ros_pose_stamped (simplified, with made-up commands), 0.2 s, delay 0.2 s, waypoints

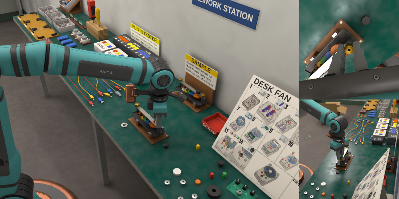R 552 -344 887, 0 0 -100, -74 -67 0, 16. Camera -124 -869 1639, 61 52 -60, 64 -76 0
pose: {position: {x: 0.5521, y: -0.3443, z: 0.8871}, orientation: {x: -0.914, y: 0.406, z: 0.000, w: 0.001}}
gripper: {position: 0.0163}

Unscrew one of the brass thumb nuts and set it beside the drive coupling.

pose: {position: {x: 0.5516, y: -0.3446, z: 0.8923}, orientation: {x: -0.918, y: 0.397, z: 0.000, w: 0.001}}
gripper: {position: 0.0004}
